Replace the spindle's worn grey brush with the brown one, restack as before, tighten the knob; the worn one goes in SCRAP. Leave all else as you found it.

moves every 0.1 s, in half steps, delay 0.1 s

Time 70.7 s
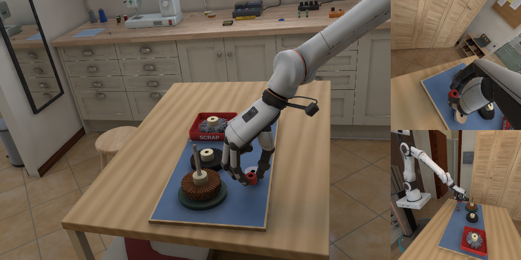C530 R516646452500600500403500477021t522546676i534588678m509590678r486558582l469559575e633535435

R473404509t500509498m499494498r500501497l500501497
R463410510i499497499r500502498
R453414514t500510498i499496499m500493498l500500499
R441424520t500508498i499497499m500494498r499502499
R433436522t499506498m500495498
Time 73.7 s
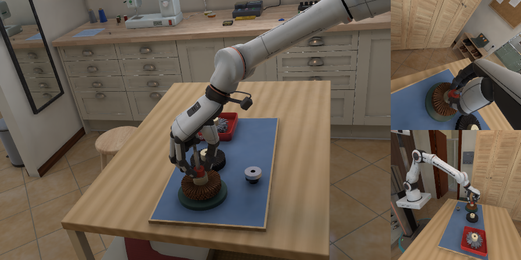C530 R484650461500600500403500477023t521545677i534588678m509590678r485561579l469559572e606548444

Rt500498500i500503500m500502500
Rt500497500i500503500m500503500
Rt500497500i500503500m500504500
R501498499i500501500
R501494499t500496500i500503500m500503500r500498506l501498505
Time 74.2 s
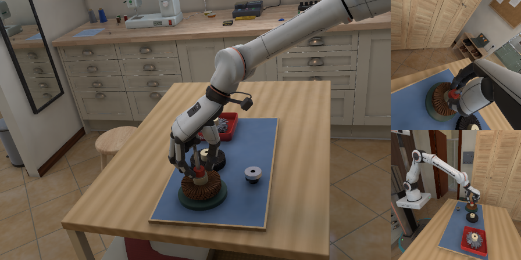C530 R484650461500600500403500477030t521542677i534592678m509594678r485561579l469559572e606548444

R503482500t500491500i500508500m500507499r500498505l500498504
R501466501r500497510l501497508
R501444501t500494500m500504500l500499505
R500426500r500500505l501501504
R501414499r500500503l501500502
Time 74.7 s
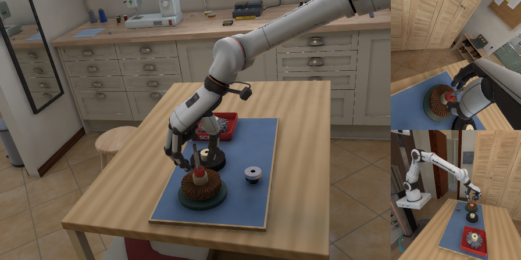C530 R484640461500600500403500477046t521533677i534600678m509601678r486557590l469557581e609546443

R503416500r500500503l501500502
R503430506
R504454516r500500502l500500502
R506478536
R510500557l501499501
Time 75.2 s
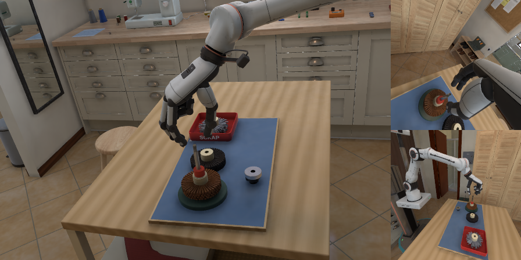C530 R484624465500600500403500477047t521532677i534600678m509601678r486557594l469556584e612545443

R512522574l501499501
R513536584
R515548585
R513554581
R512562574
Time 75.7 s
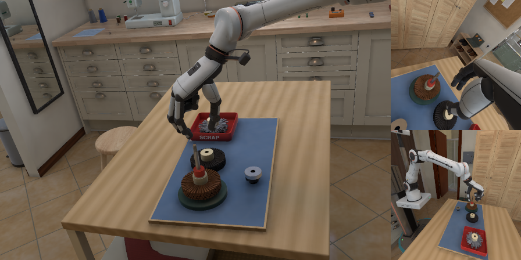C530 R487635486500600500403500477047t521532677i534600678m509601678r486557594l470555585e608550453

R511566561
R510566546
R508558529
R504542513
R503524503
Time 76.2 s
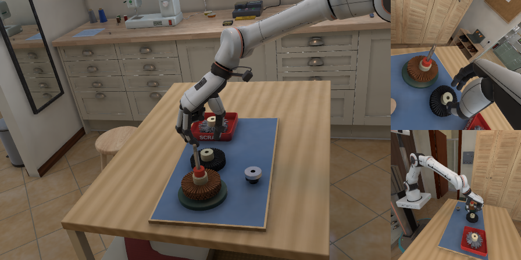C530 R488651498500600499403500477047t521532677i534600678m509601678r486557594l470555585e604555459

R503508500
hold
R501498499
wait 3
R500498497
hold
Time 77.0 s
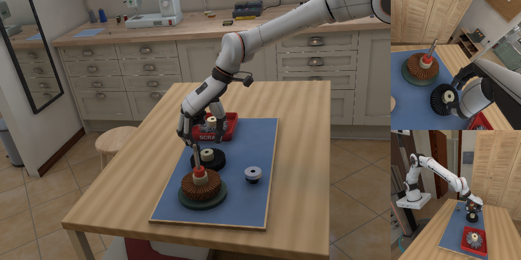C530 R488652498500600500403500477047t521532677i534600678m509601678r486557594l470555585e603556459

hold
hold
R503504500
R504514499
R503530497
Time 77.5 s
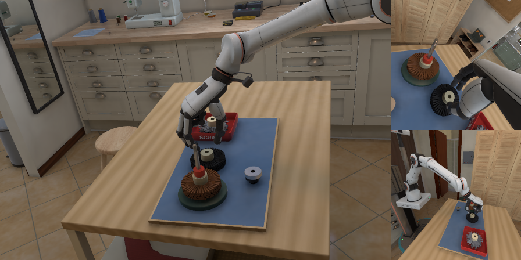C530 R488654497500600500403500477047t521532677i534600678m509601678r486557594l470555585e603556460

R501536499t500503500i500498500m500497500
R501532499i500499500m500498499
R503518500t501508499i500497500m500496499r500500497l500501497
R503508500t500504500i500497500m500496500r500499500l501500500
R501502499t500508500i500491500m500491500
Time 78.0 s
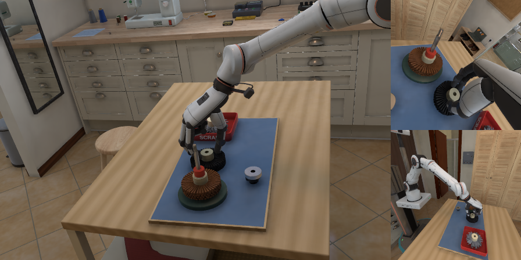C530 R488661497500600500403500477037t522539676i534597678m509597677r486557592l470556583e601558461

R501500499t500501500i500496500m500501500r500500501
Rt500502499i500501500m500500499r500501499l500500499
Rt501507497i499501499m500499498r500500496l500500496
Ri499499499m500496499r500500496l501500496
R501496499t500503500m500497500r500500496l501501496
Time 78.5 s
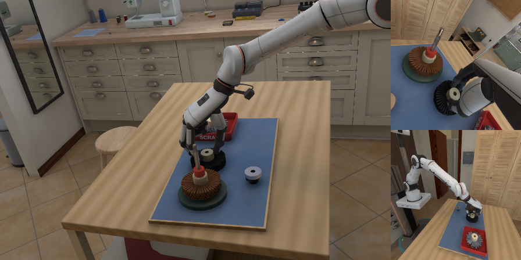C530 R488661497500600500403500477033t522542675i533595677m509596677r486557590l470556581e601558461

R501486499t500504500i500497500m500496500r500500496l501501496
R501472499t500506500i500496500m500496499r500501496
R501448499t500507498r500501496l500501497
R503430497t500509498i500495499m500494498r500501496l500501497
R499410493t500510497r500501496l500501497
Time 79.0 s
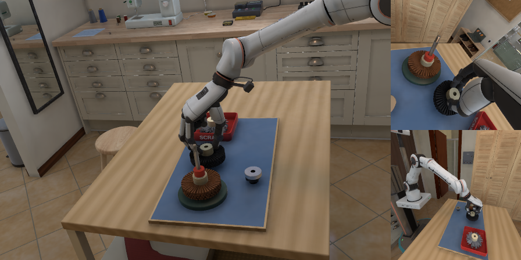C530 R488652497500600500403500477032t522541676i534594678m509595678r486557584l470557576e604555459

R499404487t500511498i499494499m500493498r500501496l500501497
R498400477t500513497m500492498
R498404469i499494498r499502498l500501498
R496406457t500514497i499494498l500501499
R494412447r499502499
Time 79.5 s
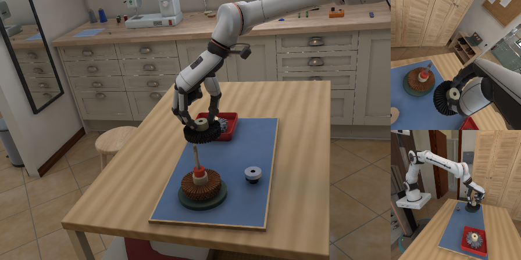C530 R487626490500600500403500477031t522541676i534593678m509594678r486559580l469559572e609549454

R493422435
R489438425
R488456415
R490476411
R491500421
